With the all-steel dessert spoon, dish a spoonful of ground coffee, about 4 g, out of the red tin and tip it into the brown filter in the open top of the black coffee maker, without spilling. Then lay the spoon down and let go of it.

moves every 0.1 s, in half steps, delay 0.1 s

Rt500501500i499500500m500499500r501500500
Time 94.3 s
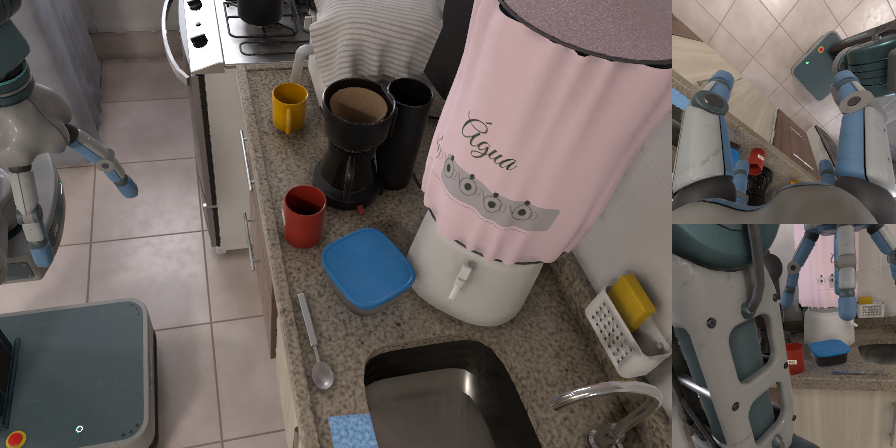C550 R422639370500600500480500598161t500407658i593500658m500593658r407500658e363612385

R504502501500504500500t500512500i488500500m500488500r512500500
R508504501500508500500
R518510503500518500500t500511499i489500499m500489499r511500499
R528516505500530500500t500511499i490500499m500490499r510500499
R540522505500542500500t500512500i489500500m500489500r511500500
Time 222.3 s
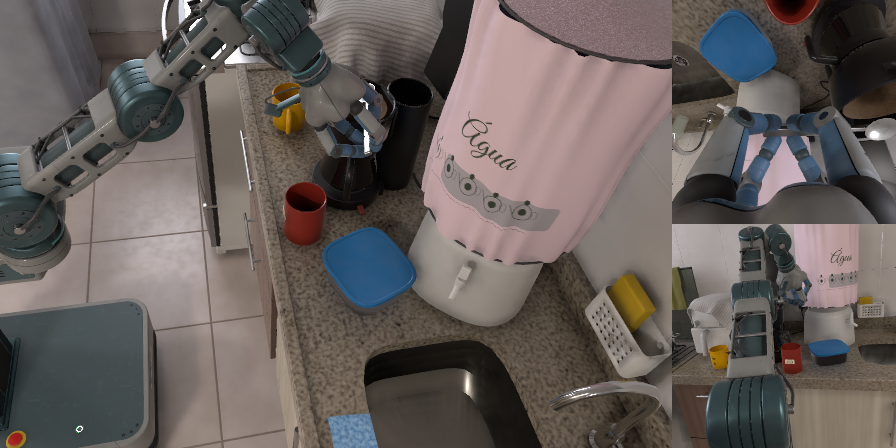C550 R528660427563577500554455571017t500482656i518500656m500518656r482500656e437647422

R495488495492494472500t498521488i466499475m493465475r541499466e429534454
R486476489489496480500t498521488i466499475m493465475r541499466e435502465
R477466482486496489500t498521488i466499475m493465475r541499466e445466475
R471454469478498500500t498521488i466499475m493465475r541499466
R464446458472500510500t498521488i466499475m493465475r541499466
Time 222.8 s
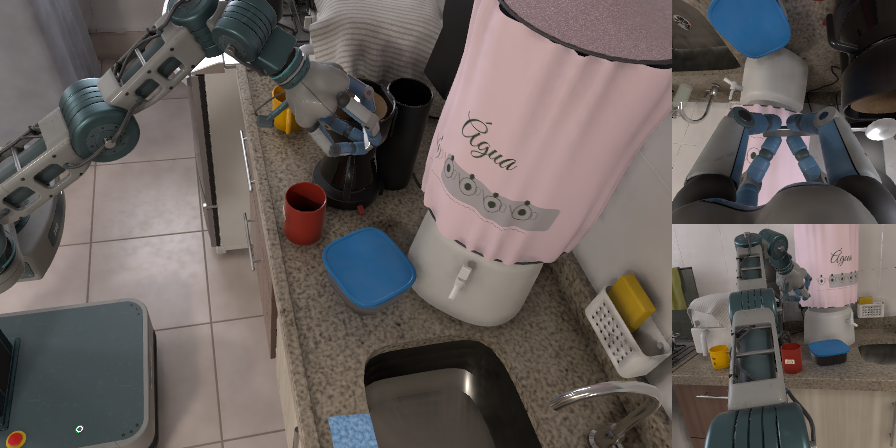C550 R524652422573568494545459579017t500482656i518500656m500518656r482500656e422643414

R464444458467500517500t498521488i466499475m493465475r541499466
R464448458466502519500t498521488i466499475m493465475r541499466
R466460462466502519500t498521488i466499475m493465475r541499466
R468474470464502518500t498521488i466499475m493465475r541499466
R473492481464504520500t498521488i466499475m493465475r541499466
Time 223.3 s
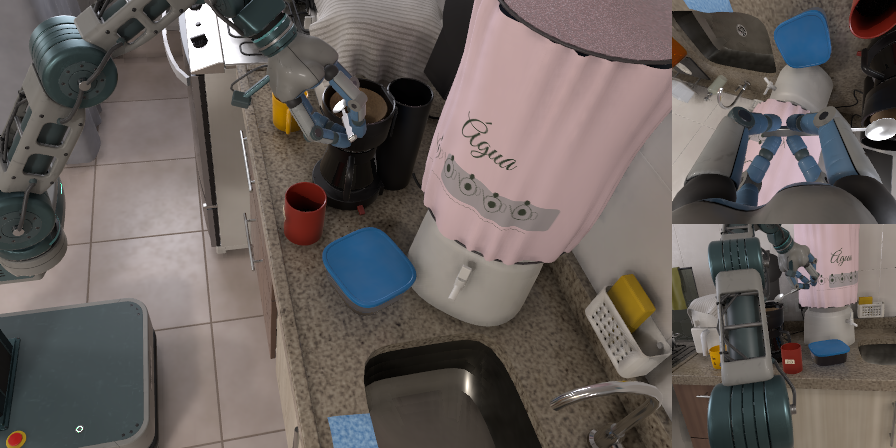C550 R515641411563573473548490587017t500482656i518500656m500518656r482500656e421622419

R479510490464504520500t498521488i466499475m493465475r541499466e510482573
R486526500464504518500t498521488i466499475m493465475r541499466e507492566
R489536502464504518500t498521488i466499475m493465475r541499466e510502560
R496544510464502518500t498521488i466499475m493465475r541499466e518506560
R501548516464502518500t498521488i466499475m493465475r541499466e522512562
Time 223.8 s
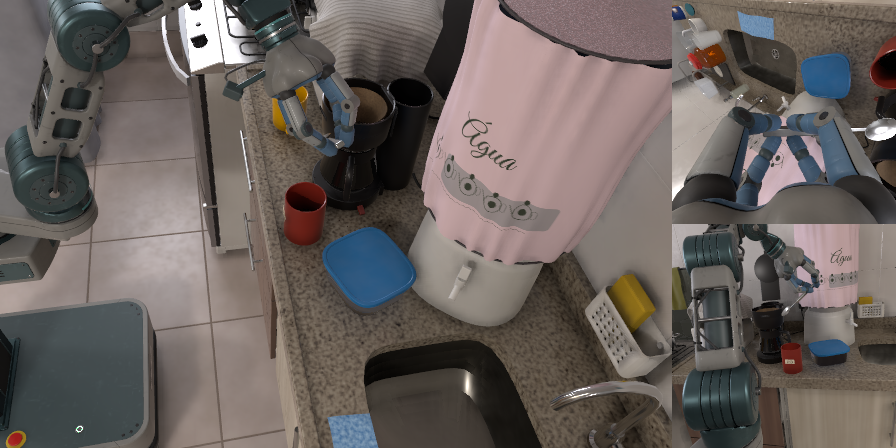C550 R512647409551570450549525584017t500482656i518500656m500518656r482500656e423620435

R503548521464502518500t498521488i466499475m493465475r541499466e523516567
R504550523466502519500t498521488i466499475m493465475r541499466e525518569
R505548521469502517500t498521488i466499475m493465475r541499466e522520564
R503542519473502514500t498521488i466499475m493465475r541499466e519522558
R502530514480502509500t498521488i466499475m493465475r541499466e515518545
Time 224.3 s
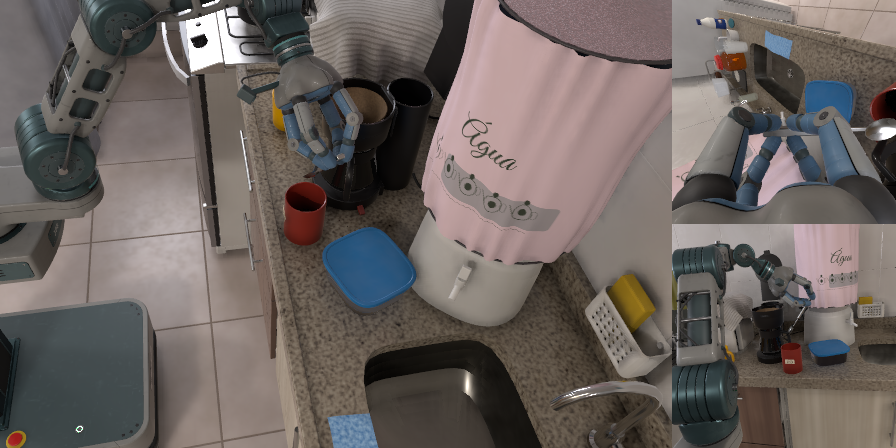C550 R513658414540560431543554572017t500482656i518500656m500518656r482500656e429624451

R503520509487500506500t498521488i466499475m493465475r541499466e509512530
R501510504t498521488i466499475m493465475r541499466
Rt498521488i466499475m493465475r541499466
Rt498521488i466499475m493465475r541499466
Rt498521488i466499475m493465475r541499466
Rt498521488i466499475m493465475r541499466
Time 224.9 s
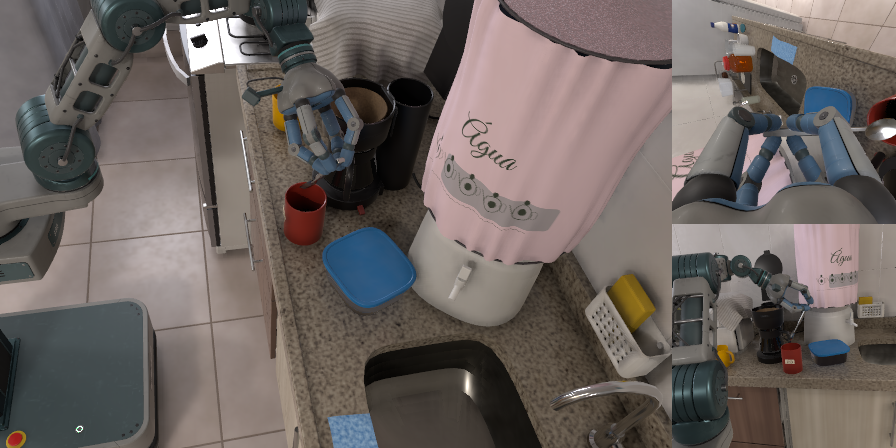C550 R513661415538557427542559569017t500482656i518500656m500518656r482500656e430626454

R497504504494502497500t498521488i466499475m493465475r541499466
R489516514481502491500t498521488i466499475m493465475r541499466
R483532528472500483500t498521488i466499475m493465475r541499466e473494538
R479550531467500480500t498521488i466499475m493465475r541499466e477502555
R475564530467500480500t498521488i466499475m493465475r541499466e493518566
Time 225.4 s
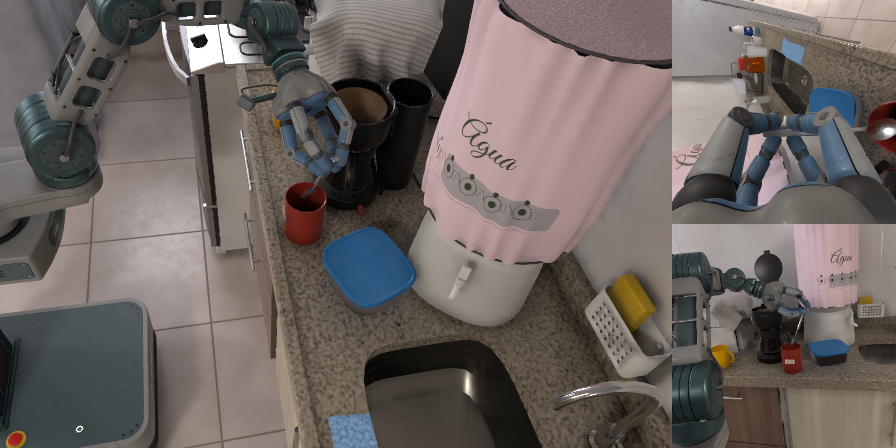C550 R510667419543539419549566557017t500482656i518500656m500518656r482500656e426626461

R477572527468500483500t498521488i466499475m493465475r541499466e509534568
R480570523474500486500t498521488i466499475m493465475r541499466e518546562
R485560518481500491500t498521488i466499475m493465475r541499466e518546550
R492544509490500496500t498521488i466499475m493465475r541499466e513534533
R498526502t498521488i466499475m493465475r541499466
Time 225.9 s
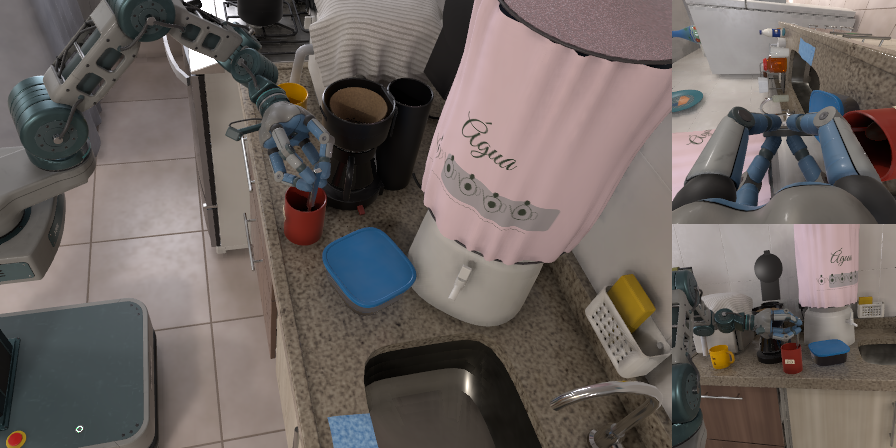C550 R506682424546517413556570544017t500482656i518500656m500518656r482500656e429635475

R501512496506500503500t498521488i466499475m493465475r541499466
R506506489517500509500t498521488i466499475m493465475r541499466
R511504486522502514500t498521488i466499475m493465475r541499466
R512504486526500514500t498521488i466499475m493465475r541499466
R512506490526500514500t498521488i466499475m493465475r541499466
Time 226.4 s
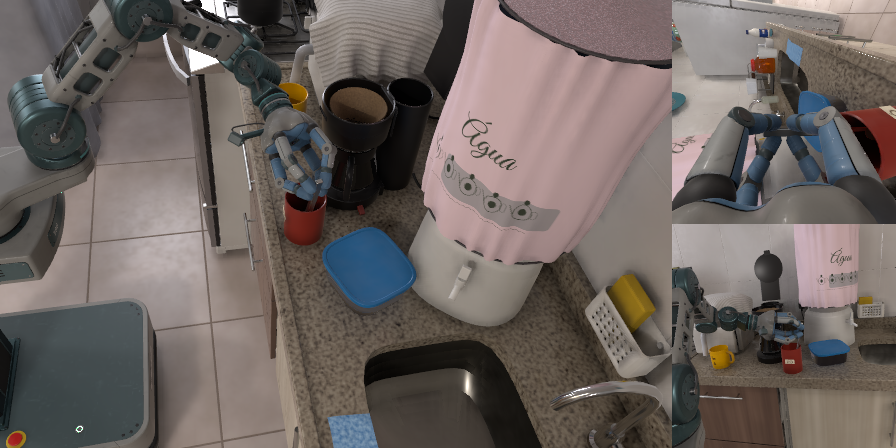C550 R508685422544532416551568553017t500482656i518500656m500518656r482500656e428631471

R510508489526500514500t498521488i466499475m493465475r541499466
R512510492524500514500t498521488i466499475m493465475r541499466
R509510493522500512500t498521488i466499475m493465475r541499466
R507508497520498512500t498521488i466499475m493465475r541499466
R502506498515498509500t498521488i466499475m493465475r541499466
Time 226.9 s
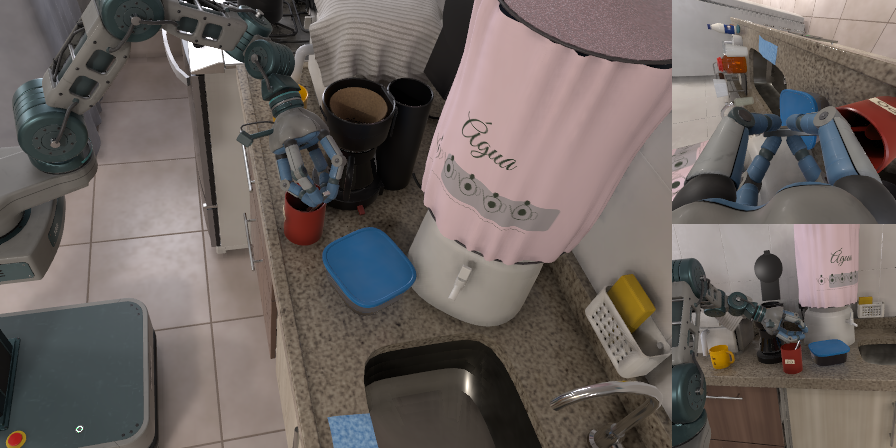C550 R510688420539554425543561566017t500482656i518500656m500518656r482500656e427627463

R502502498511500506500t498521488i466499475m493465475r541499466
R503496494511500506500t498521488i466499475m493465475r541499466
R506490487513500506500t498521488i466499475m493465475r541499466
R510486477519500509500t498521488i466499475m493465475r541499466
R516484474522500514500t498521488i466499475m493465475r541499466
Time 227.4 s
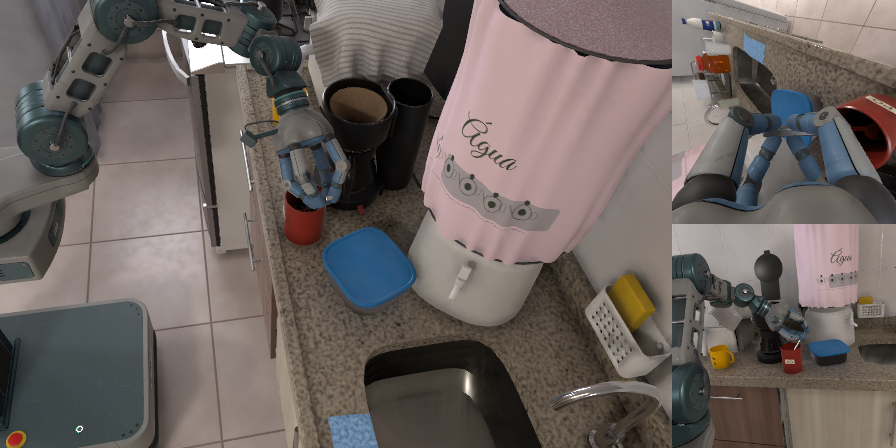C550 R511687418535565432539555573017t500482656i518500656m500518656r482500656e427625458

R517486468526500516500t498521488i466499475m493465475r541499466
R520494467530500517500t498521488i466499476m493465476
R518500464534500518500t498521488i466499476m493465476
R520506467536500518500t498521488i466499476m493465476
R515512468536500516500t498521488i466499475m493465475r541499466
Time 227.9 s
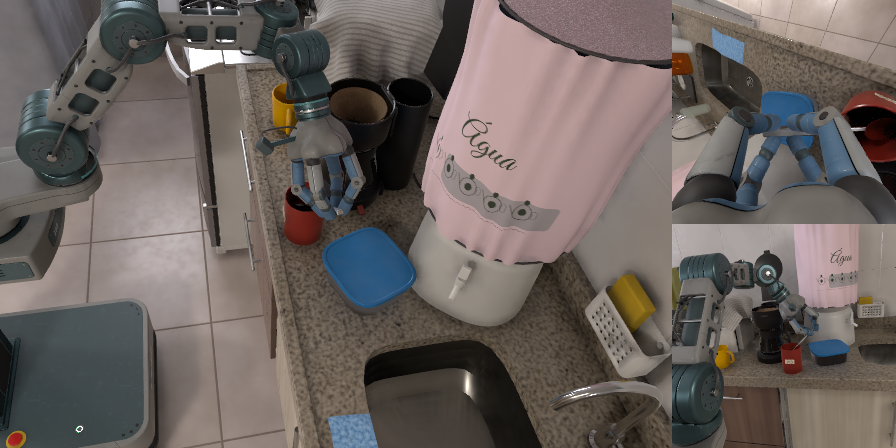C550 R516687410522587455532537587017t500482656i518500656m500518656r482500656e436628446

R513516472534498514500t498521488i466499475m493465475r541499466
R510516475535498512500t498521488i466499476m493465476
R510514479533498510500t498521488i466499476m493465476r541499467
R509514481531498507500t498521488i466499476m493465476r541499467
R507512485528498505500t498521488i466499476m493465476
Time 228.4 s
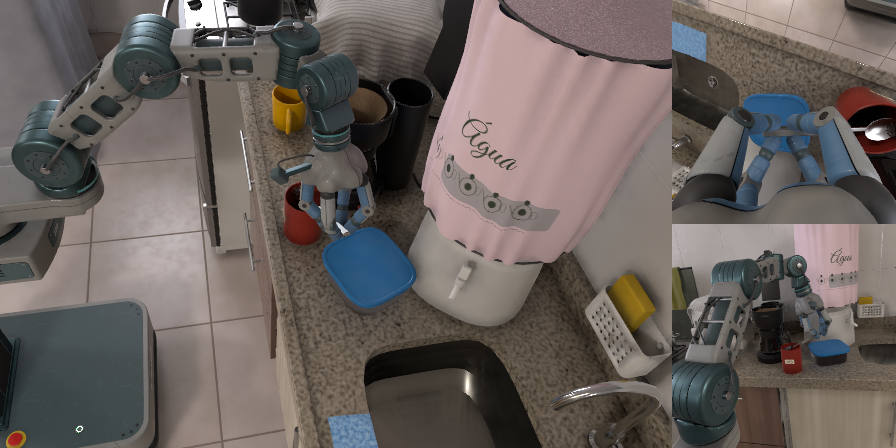C550 R518691405515597479528516595017t500482656i518500656m500518656r482500656e442632432

R506512489524500504500t498521488i466499475m493465475r541499466e503512468
R510512491522498504500t498521488i466499476m493465476e510520467
R514510490520498503500t498521488i466499476m493465476r541499467
R509504485516498503500t498521488i466499476m493465476r541499467
R505496485510500502500t498521488i466499476m493465476r541499467
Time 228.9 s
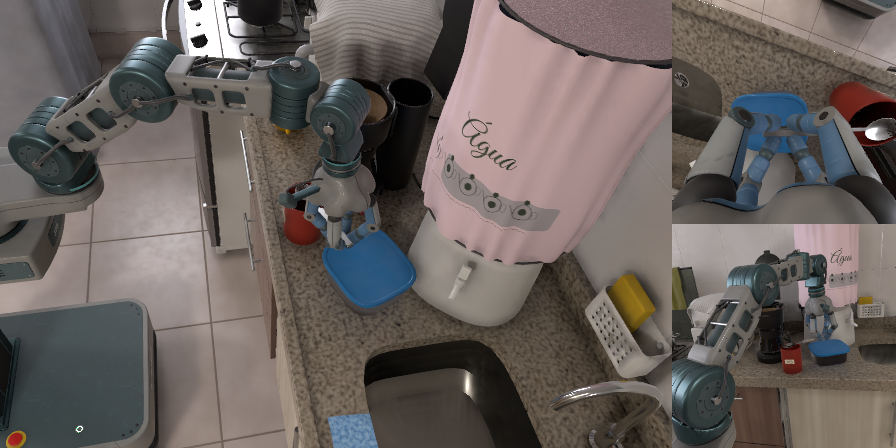C550 R520694402511599497526501597017t500482656i518500656m500518656r482500656e444636422

R504490488t498521488i466499476m493465476r541499467
R505484493t498521488i466499476m493465476r541499467
R503486494t498521488i466499476m493465476r541499467
Rt498521488i466499476m493465476r541499467
R500500500t498521488i466499476m493465476r541499467
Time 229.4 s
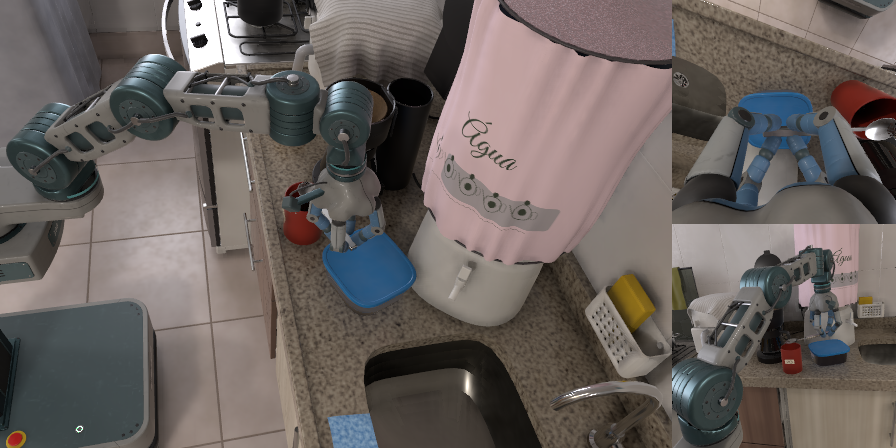C550 R521691400510599498526499597017t500482656i518500656m500518656r482500656e445637417

Rt498521488i466499476m493465476r541499467
Rt498521488i466499476m493465476r541499467
Rt498521488i466499476m493465476r541499467
Rt498521488i466499476m493465476r541499467
Rt498521488i466499476m493465476r541499467
R500500502t498521488i466499476m493465476r541499467
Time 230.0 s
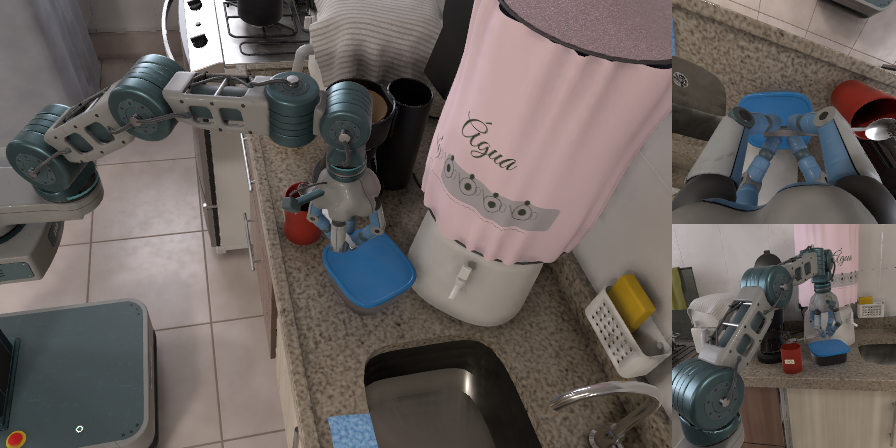C550 R521691400510599499526499597017t500482656i518500656m500518656r482500656e445637417

Rt498521488i466499476m493465476r541499467
Rt498521488i466499475m493465476r541499466
Rt498521488i466499475m492465476r541499466
Rt498521488i466499476m492465476r541499467
Rt498521488i466499476m492465476r541499467
R496494497500502500500t498521488i466499476m492465476r541499467
R493486495500506500500t498521488i466499475m492465476r541499466
R487472492502512500500t498521488i466499475m492465476r541499466
R482458489502518500500t498521488i466499476m492465476r541499467
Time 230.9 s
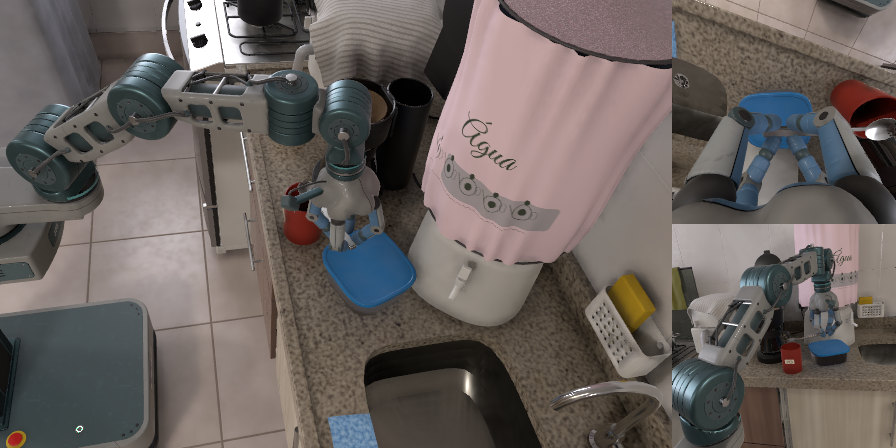C550 R520689400511599498529499596017t500482656i518500656m500518656r482500656e444635415

R474448484502522500500t498521488i466499476m492465476r541499467e475468457
R472444487502524500500t498521488i466499476m492465476r541499467e470468448
R465442488504528501500t498521488i466499475m492465476r541499466e467474456
R462442496504532499500t498521488i466499475m492465476r541499466e467474480
R460442508504534499500t498521488i466499475m492465476r541499466
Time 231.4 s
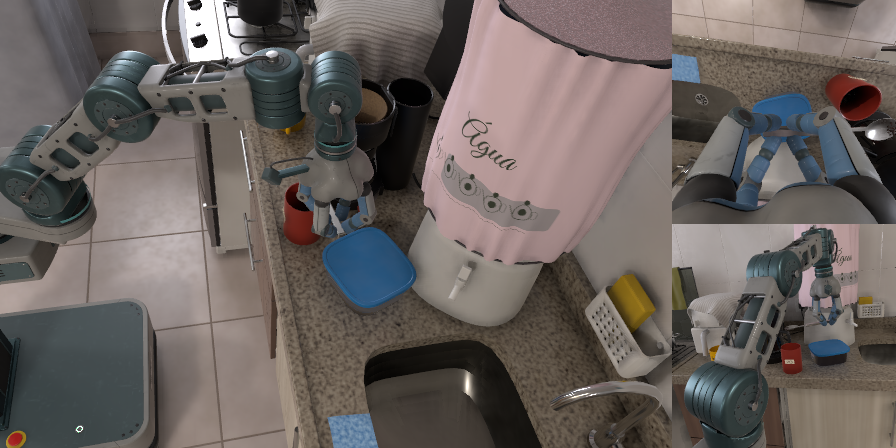C550 R514675396510599498549496587017t500482656i518500656m500518656r482500656e437628407

R465444516504536501500t498521488i466499476m492465476r541499467
R470452521506536501500t498521488i466499476m492465476r541499467
R475460528506536501500t498521488i466499475m492465476r541499466
R480468537504534501500t498521488i466499475m492465476r541499466
R490478547504532501500t498521488i466499475m492465476r541499466
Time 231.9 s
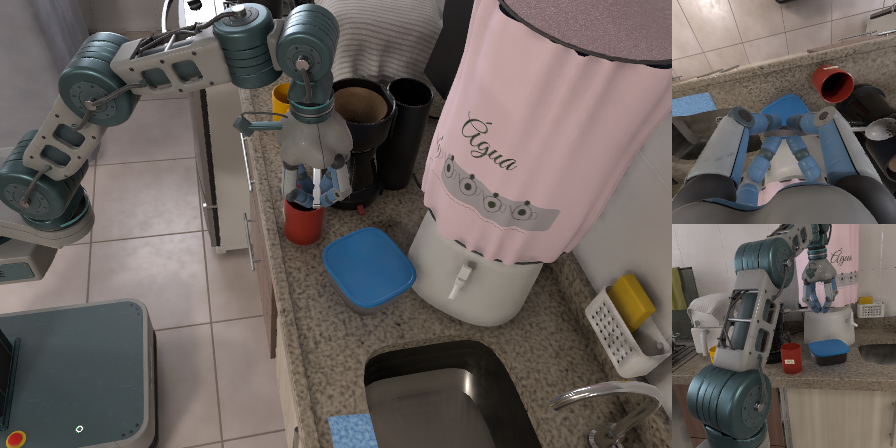C550 R505662402511599499574493566017t500482656i518500656m500518656r482500656e432624412

R495486554504530501500t498521488i466499476m492465476r541499467
R499494557504528501500t498521488i466499476m492465476r541499467
R500498561504526501500t498521488i466499475m492465476r541499466
R502500561504524501500t498521488i466499475m492465476r541499466
R504502561504524501500t498521488i466499475m492465476r541499466
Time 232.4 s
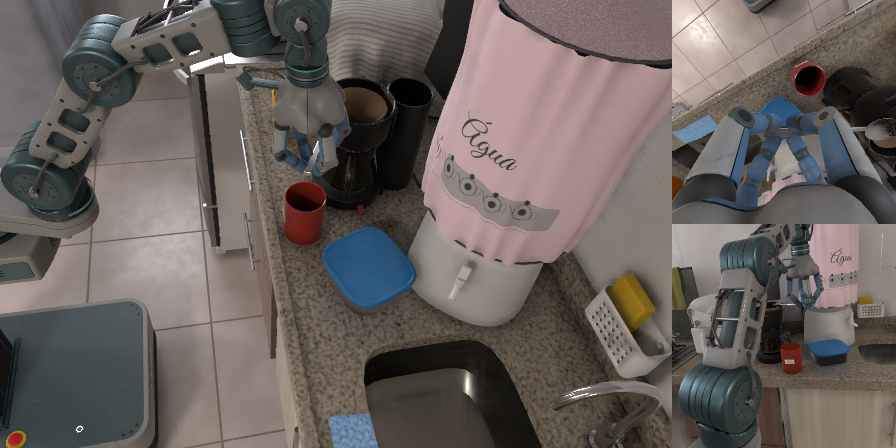C550 R505659416510599499589491545017t500482656i518500656m500518656r482500656e432623420

R504502560504524499500t498521488i466499475m492465476r541499466
R505504556505520497500t498521488i466499475m492465476r541499466
R509504544503514494500t498521488i466499475m492465476r541499466
R515506529502504490500t498521488i466499475m492465476r541499466
R524508514501492484500t498521488i466499475m492465476r541499466
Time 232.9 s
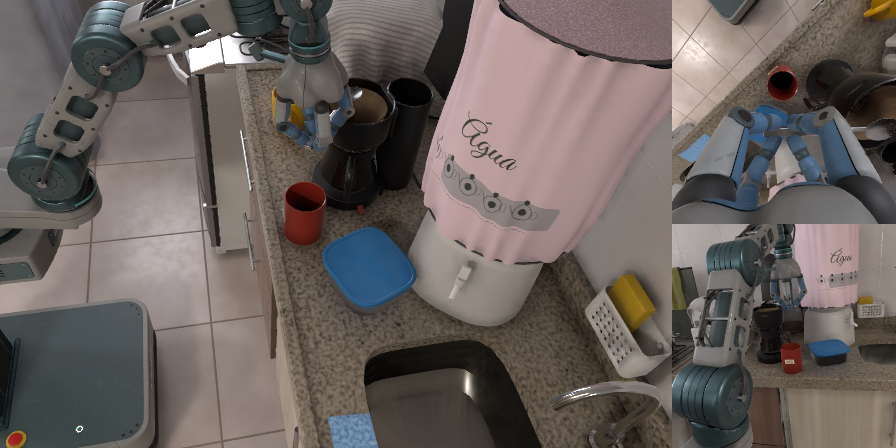C550 R506660430513599500595488528017t500482656i518500656m500518656r482500656e431622427

R530508501497482479500t498521488i466499475m492465476r541499466
R534506491496476477500t498521488i466499475m492465476r541499466
R536506490494472475500t498521488i466499475m492465476r541499466e474488510
R536502488492472472500t498521488i466499475m492465476r541499466e473488518
R536498494490472472500t498521488i466499475m492465476r541499466e473488516
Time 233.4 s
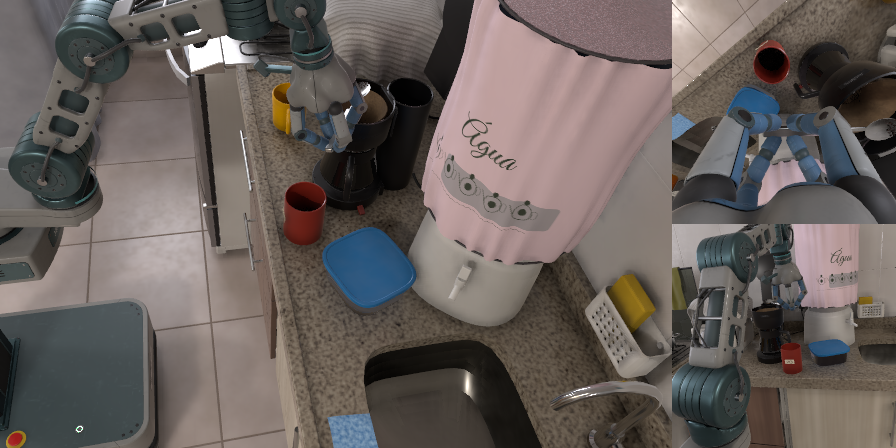C550 R516662429531595501584471545017t500482656i518500656m500518656r482500656e425619429

R536494492488474472500t498521488i466499475m492465476r541499466e474488510
R534494489487476471500t498521488i466499475m492465476r541499466e473488506
R531492497487476471500t498521488i466499475m492465476r541499466
R527490498487478469500t498521488i466499475m492465476r541499466
R521492497489484468500t498521488i466499475m492465476r541499466
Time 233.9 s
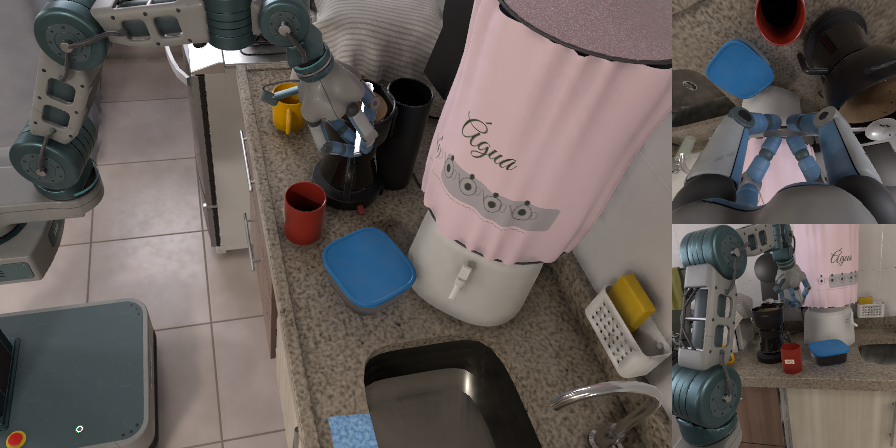C550 R525661428553585502563459566017t500482656i518500656m500518656r482500656e418617430

R512492498489488466500t498521488i466499475m492465476r541499466
R503490494491492468500t498521488i466499475m492465476r541499466
R492484488490494476500t498521488i466499475m492465476r541499466
R481472479484498485500t498521488i466499475m492465476r541499466
R474460471479500494500t498521488i466499475m492465476r541499466
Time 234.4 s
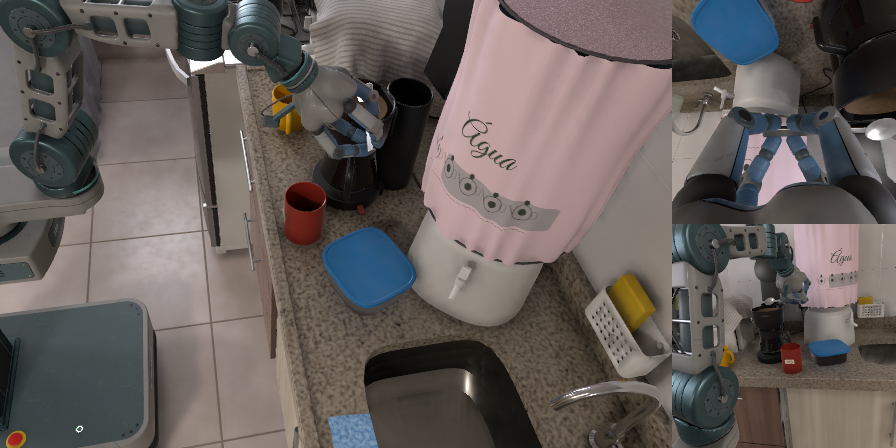C550 R527657426573568500545452575017t500482656i518500656m500518656r482500656e406613432

R468450462473500506500t498521488i466499475m492466476r541499466
R465444456467500515500t498521488i466499475m492466476r541499466
R463444455466502519500t498521488i466499475m492466476r541499466
R466452460466502519500t498521488i466499475m492466476r541499466
R469464466466502519500t498521488i466499475m492466476r541499466
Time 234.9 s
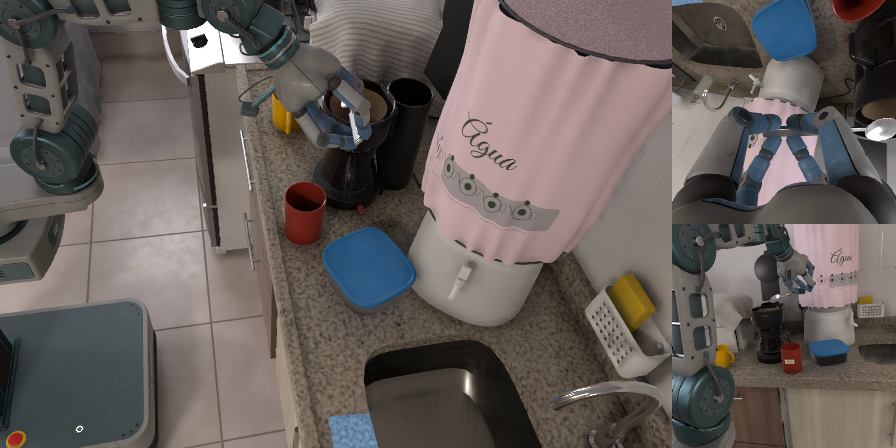C550 R518644415567572481548477585017t500482656i518500656m500518656r482500656e405613436

R474482473464502518500t498521488i466499475m492466476r541499466
R480502485464502518500t498521488i466499475m492466476r541499466
R485518493464504518500t498521488i466499475m492466476r541499466
R492532501464504518500t498521488i466499475m492466476r541499466
R495542507464504518500t498521488i466499475m492466476r541499466
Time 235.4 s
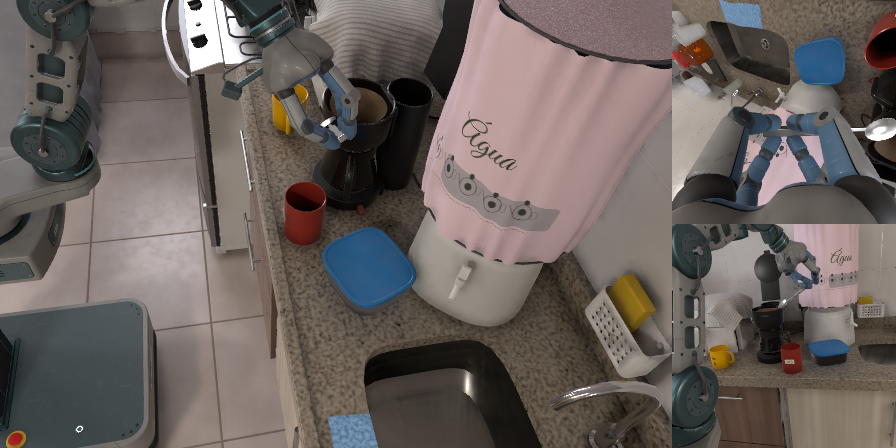C550 R512642409556572459549511586017t500482656i518500656m500518656r482500656e413617447

R500548514464502518500t498521488i466499475m492466476r541499466
R503550517464502518500t498521488i466499475m492466476r541499466
R505550519466502519500t498521488i466499475m492466476r541499466
R506550523466502519500t498521488i466499475m492466476r541499466
R505546521471502515500t498521488i466499475m492466476r541499466
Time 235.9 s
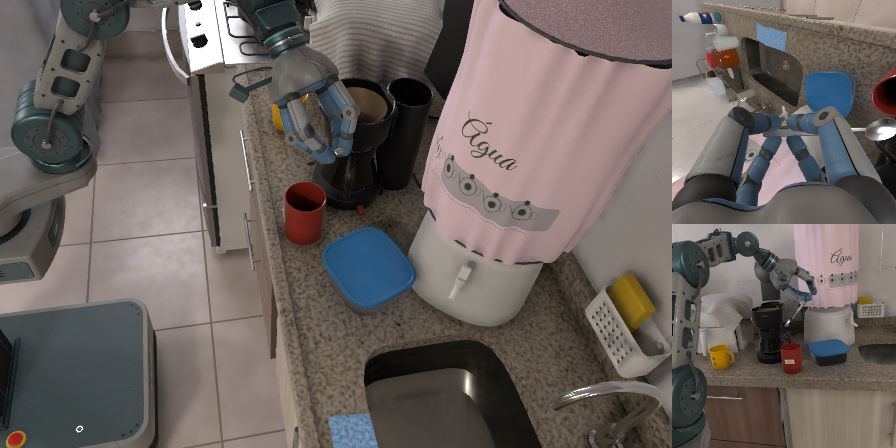C550 R512654412544564437546544577017t500482656i518500656m500518656r482500656e422623457

R505538517478502512500t498521488i466499475m492466476r541499466
R502524511485502508500t498521488i466499475m492466476r541499466
R503514505491502505500t498521488i466499475m492466476r541499466
R500506502t498521488i466499475m492466476r541499466
Rt498521488i466499475m492466476r541499466
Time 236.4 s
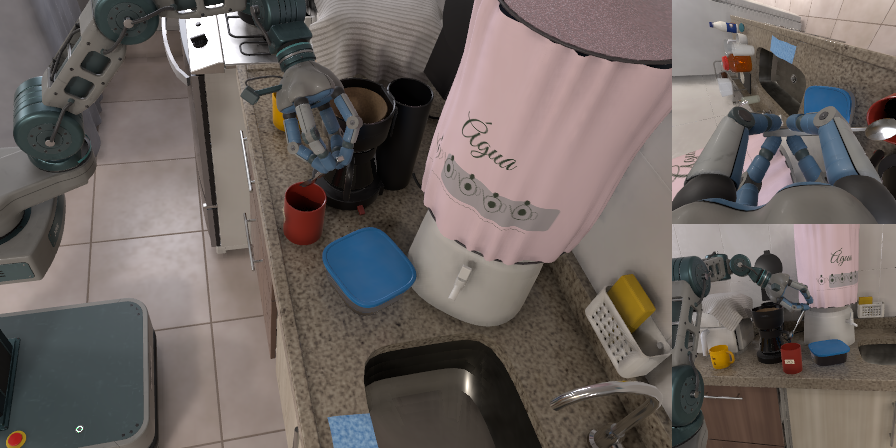C550 R513661415538557427542559569017t500482656i518500656m500518656r482500656e428628462

R500500500500500500500t498521488i466499475m492466476r541499466
Rt498521488i466499475m492466476r541499466
R500502500498500500500t498521488i466499475m492466476r541499466
R494510509489500494500t498521488i466499475m492466476r541499466
R488524524476500486500t498521488i466499475m492466476r541499466
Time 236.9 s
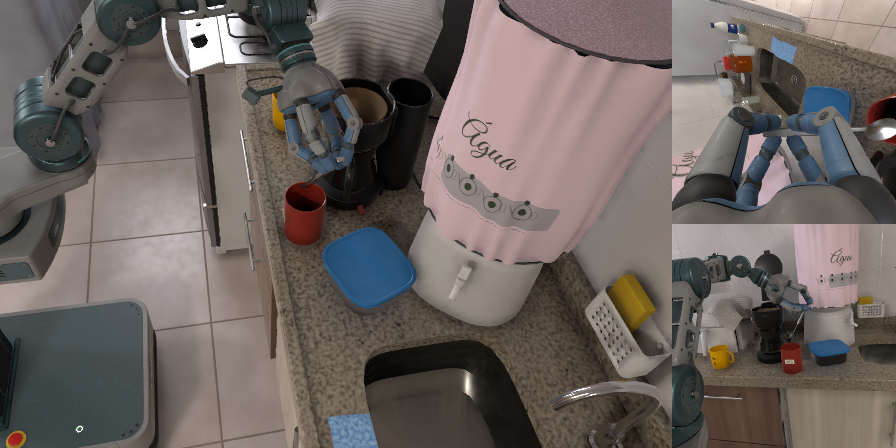C550 R513661415538556426543560568017t500482656i518500656m500518656r482500656e426627463

R486542538468500483500t498521488i466499476m492466477r540499467
R486558538467500480500t498521488i466499476m492466477r540499467
R487568532466500482500t498521488i466499475m492466476r541499466
R485572532468500483500t498521488i466499475m492466476r541499467
R490566525478500488500t498521488i466499476m492466477r541499467
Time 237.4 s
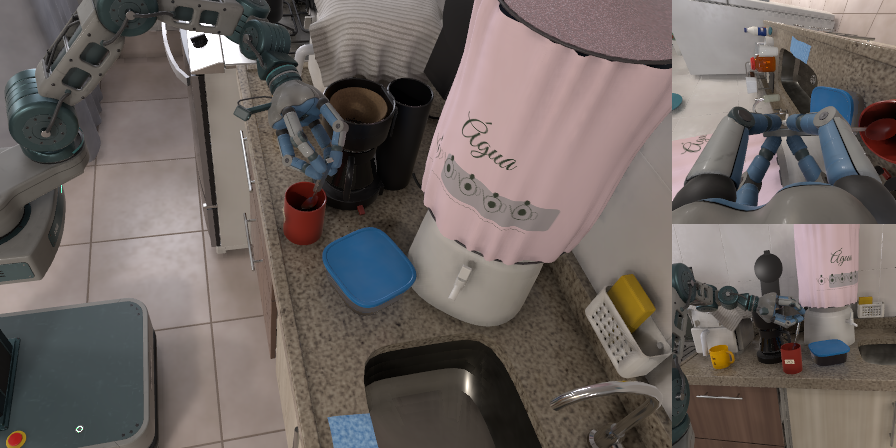C550 R509674423545527415553569550017t500482656i518500656m500518656r482500656e426634475

R493554515487500492500t498521488i466499476m492466477r541499467
R497534504494500497500t498521488i466499475m492466476r541499466
R498518500502500502500t498521488i466499475m492466476r541499466
R503508492511500508500t498521488i466499476m492466477r540499467
R507504485520500512500t498521488i466499476m492466477r540499467
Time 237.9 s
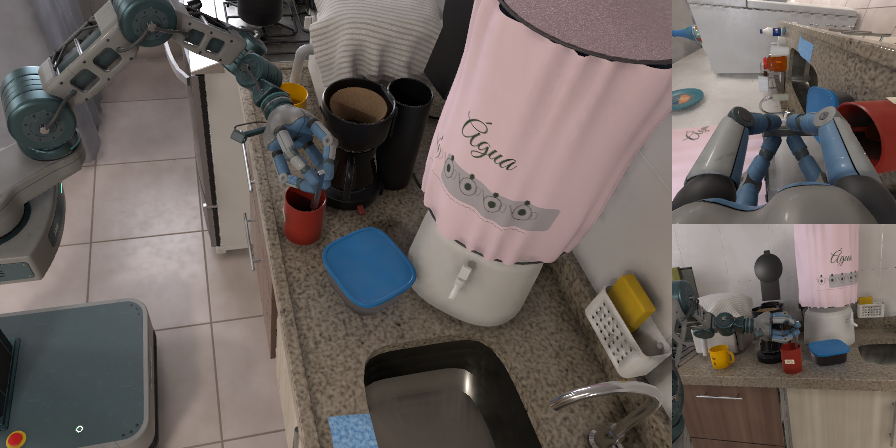C550 R509684426546521414555570546017t500482656i518500656m500518656r482500656e428639478

R507506483524500514500t498521488i466499476m492466477r541499467
R505506485526500514500t498521488i466499476m492466477r541499467
R504508488526500514500t498521488i466499476m492466477r541499467
R504508487526500514500t498521488i466499476m492466477r541499467
R504508488524500514500t498521488i466499476m492466477r541499467
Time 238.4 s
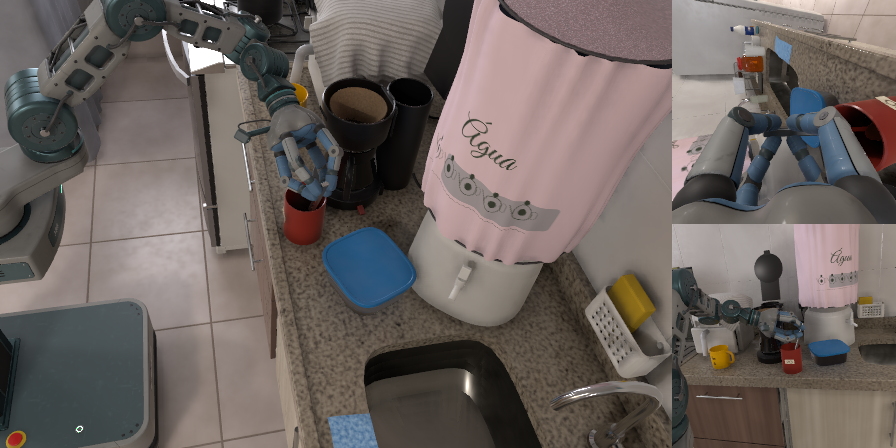C550 R510686422542542420547565559017t500482656i518500656m500518656r482500656e426631470

R501508492520500512500t498521488i466499476m492466477r540499467
R501508496517500509500t498521488i466499476m492466477r540499467e492492487
R500506498513500506500t498521488i466499476m492466477r540499467
R503500496511500506500t498521488i466499475m492466476r540499467
R506494491511498506500t498521488i466499475m492466476r540499467
